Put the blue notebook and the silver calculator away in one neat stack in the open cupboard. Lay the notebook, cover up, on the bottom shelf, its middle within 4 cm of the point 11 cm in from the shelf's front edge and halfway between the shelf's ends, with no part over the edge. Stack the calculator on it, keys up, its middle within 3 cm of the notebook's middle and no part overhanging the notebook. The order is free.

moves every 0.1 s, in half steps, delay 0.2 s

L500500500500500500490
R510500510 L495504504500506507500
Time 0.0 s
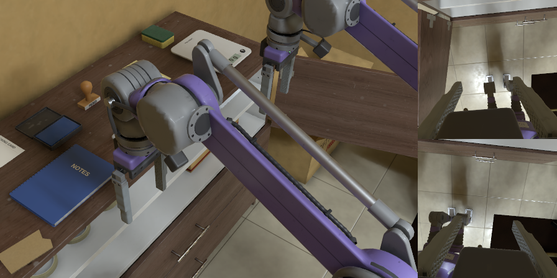C543 R540666455500600500558500581080e606619377 L476668385500600500558500581080e547623313

R524500525 L488508513496516519500
R536500536 L483512520495522526500
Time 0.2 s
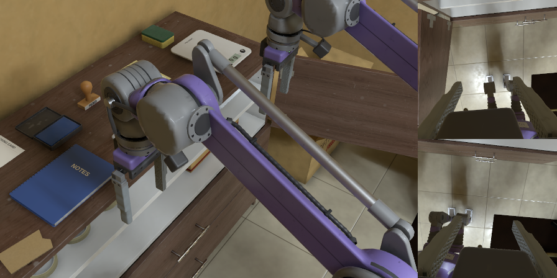C543 R541666455500600500558500581080e606619377 L476668385499600500558500581080e547623313

R540500540 L482512521494524528500
R540500540 L481512519493526530500
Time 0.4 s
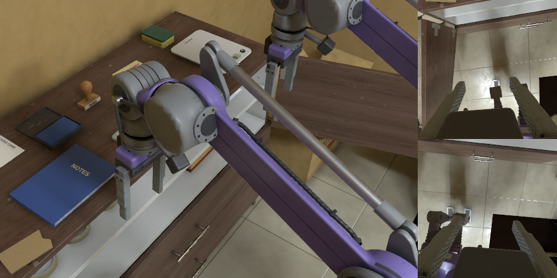C543 R544666458500600500558500581080e606619378 L475669386491600499564507577070e548622312

R539500541 L480512520496526529500
R539500541 L482510521496524529500
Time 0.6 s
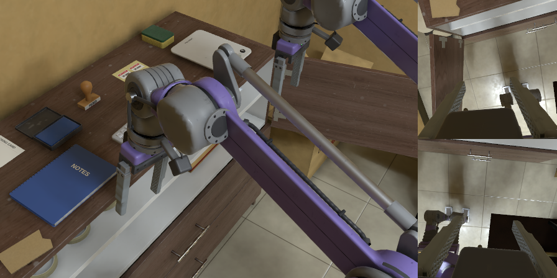C543 R548666462500600499558501581080e606619379 L473671389480598498569515570070e550622312

R540500540 L480510520494524528500
R540500540 L482510521494524528500
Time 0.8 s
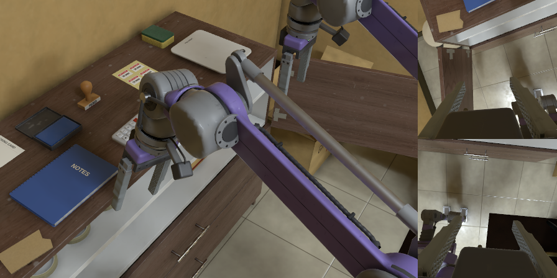C543 R553666467500600499558501581080e606619380 L471672391470595499574524563070e552621310

R540500540 L482510521496524529500
R539500541 L482510521496524529500
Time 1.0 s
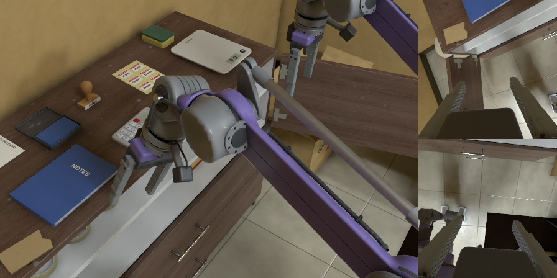C543 R557666471500600499558501581080e606620382 L469673393460592500576533556070e553620309

R539500541 L482510521494524528500
R540500540 L482510524494524528500
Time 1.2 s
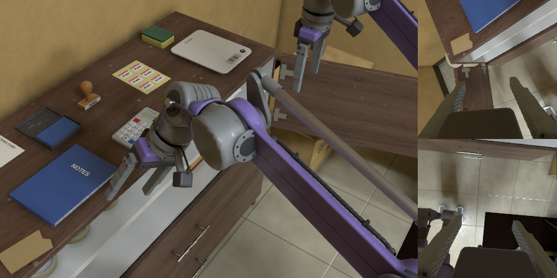C543 R562666475500600499558501581080e605620384 L467674395450587503577543548070e555619307

R540500540 L482508524496524529500
R540500540 L483508523496524529500
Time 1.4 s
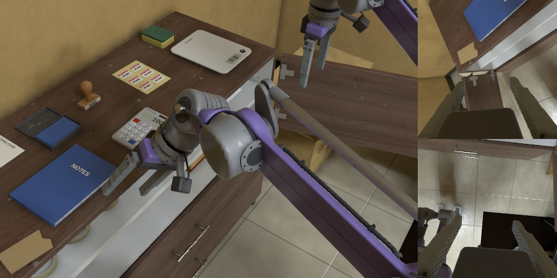C543 R566666480500600500558501581080e605621387 L465675398442581506576552540070e556619306

R539500541 L483508523494524528500
R539500541 L485508524494524528500
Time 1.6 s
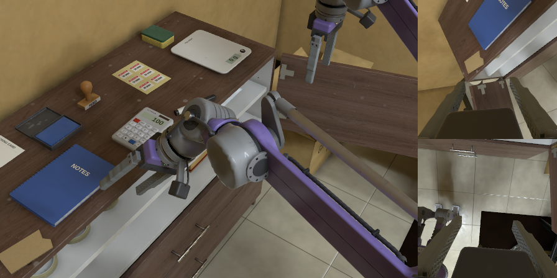C543 R570666484500600499558501581080e605622389 L463676401434574511573560533070e557618305

R541500542 L485508524494524528500
R542500541 L485508524496524529500
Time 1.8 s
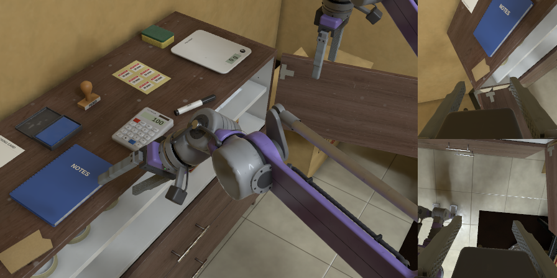C543 R575666488500600499558501581080e605623392 L461677403428567516569568525070e557618304

R540500540 L487508525496526529500
R538500540 L487508525494526528500
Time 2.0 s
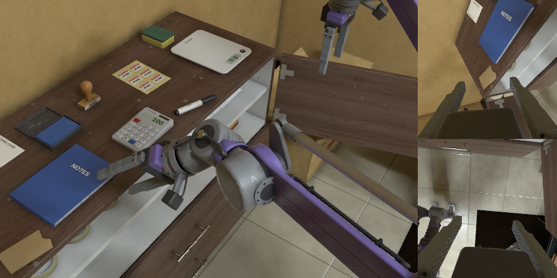C543 R579666493500600499558501581080e606625396 L459678406422559521563576517070e557618304

R537500537 L485508524494524528500
R527502527 L487508525494524528500
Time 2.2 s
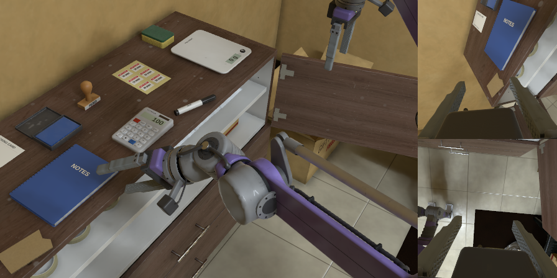C543 R584666497500600500558501581080e606626400 L458679409419551528555583510070e557618304

L488508523494524528500
R502500501 L488508523497524528500
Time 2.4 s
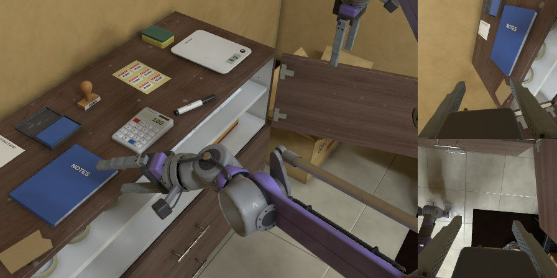C543 R588666501500600500558501581080e607629404 L457680411417543535547588504070e557618304

L488508523497524528500
L489508524494524528500
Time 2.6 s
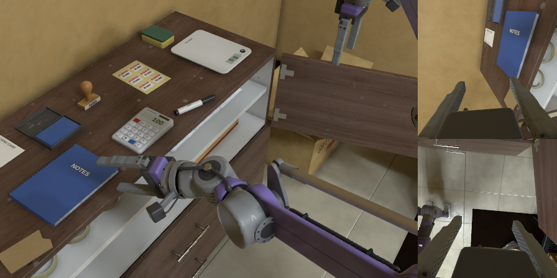C543 R588666501500600500558501581080e608629405 L455681414416535541537593498070e556618305

L488508526494524528500
L493506520497518520500
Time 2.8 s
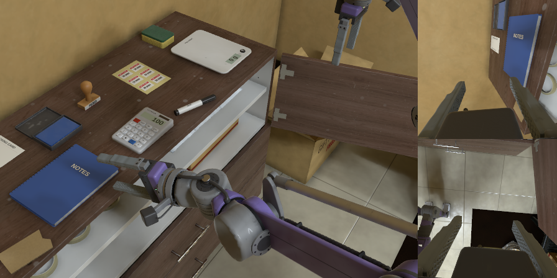C543 R588666501500600500558500581080e608629405 L454681417417526549527596494070e555619307

L497502508498508509500
hold
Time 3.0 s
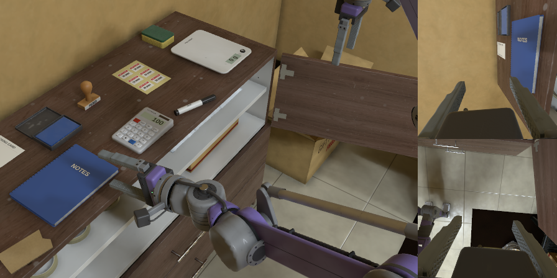C543 R588666501500600500558500581080e608629405 L453682419419519555516598491070e553620309

hold
hold
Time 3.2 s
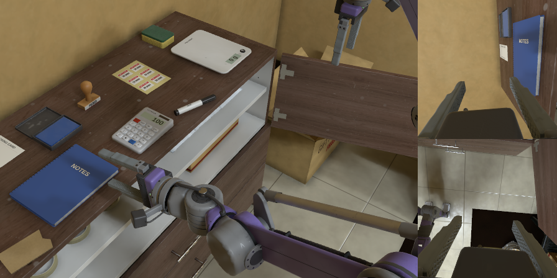C543 R588666501500600500558500581080e608629405 L453682420420517557514598490070e552621310

R500504500 L500504500
R500512500e499514502 L500514500e500512500
R500526500e498530503 L500528500e498528499
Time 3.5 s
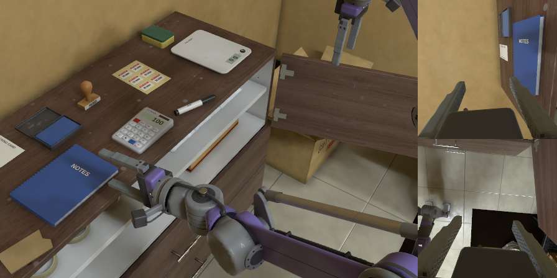C543 R588666501500600500558500581080e608629405 L453682420419518557514598490070e552620310

R499538502e496544505 L500540500e498540499
R499548502e497544500 L500548500e497544500
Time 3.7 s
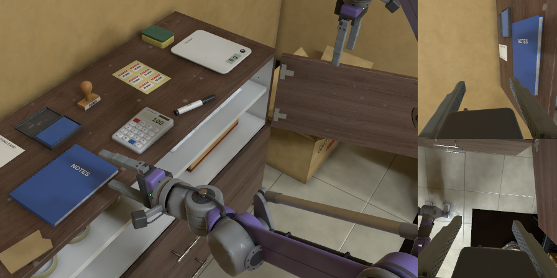C543 R588667501500600500558500581080e608630405 L453684420419518557514598490070e552621310

R499554502e497542498 L499554502e495546504
R500552500e497542498 L499552502e496544502
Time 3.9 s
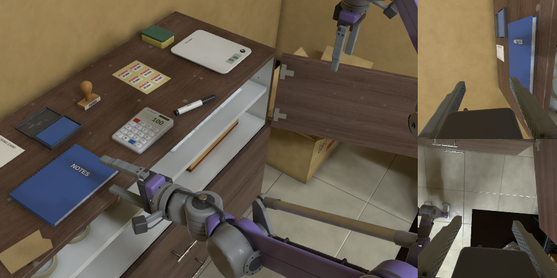C543 R588671501500600500558500581080e607634405 L453688420419518557515598490070e552626310

R500546500e494544501 L500546500e497544498
R500542500e495548504 L500542500e499544494
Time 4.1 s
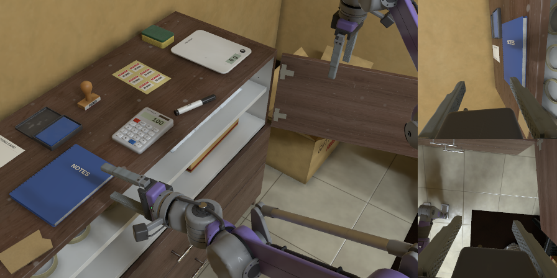C543 R588677502500600500558500581080e607639405 L453694420419518557514598490070e551631311

R497540500e494548505 L500542500e499544494
R497540500e492546504 L499540502e499542494
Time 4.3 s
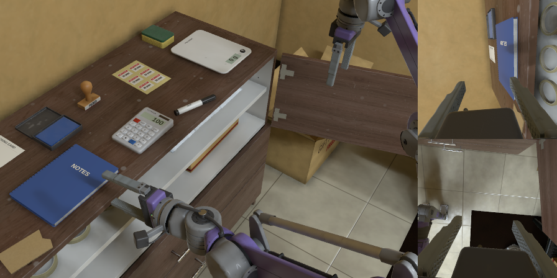C543 R588683502500600500558500581080e606644404 L453699420419518557514598490070e551636311

R500540500e493544502 L499538502e498542496
R502542501e493544502 L500540500e498542496
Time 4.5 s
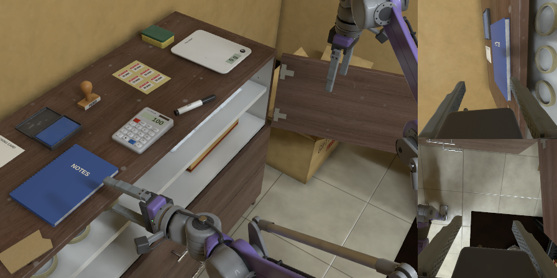C543 R588687502500600500558500581080e606649405 L453704420419518557515598490070e551641311

R500540500e493544502 L501538498e499540494
R501538498e493542500 L500538500e499540494
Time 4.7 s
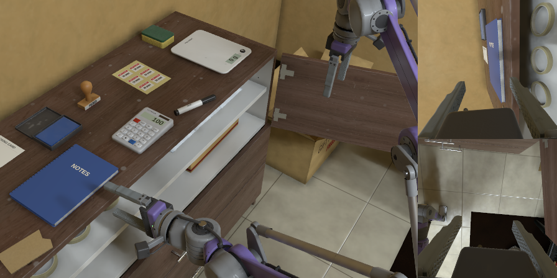C543 R588691502500600500558500581080e605653405 L452708420419518557514598490070e550645310

R501538498e494538498 L500538500e498540496
R501536498e494536498 L501536498e498536496
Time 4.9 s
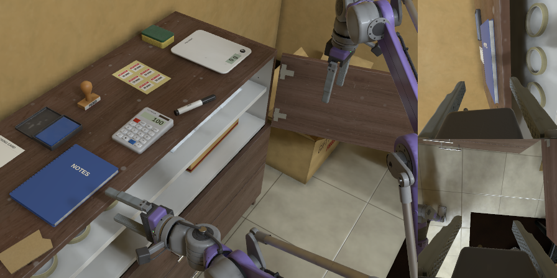C543 R588696502500600500558500581080e604658405 L453713420419518557515598490070e550650310

R501530498e496534499 L501530498e499532494
R501522498e497524500 L501522498e500522497
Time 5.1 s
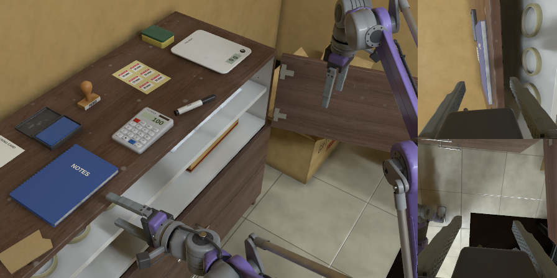C543 R588700502500600500558500581080e604662405 L453717420419518557514598490070e550654309

hold
hold
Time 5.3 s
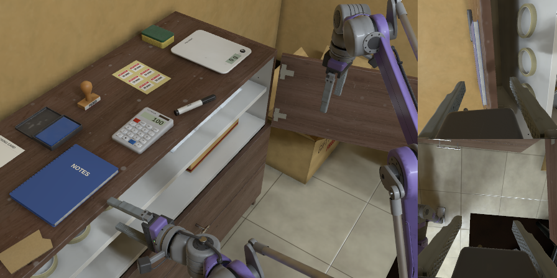C543 R588704501500600500558500581080e603666404 L453720420419518557514598490070e550658309

L496502502
L479504515
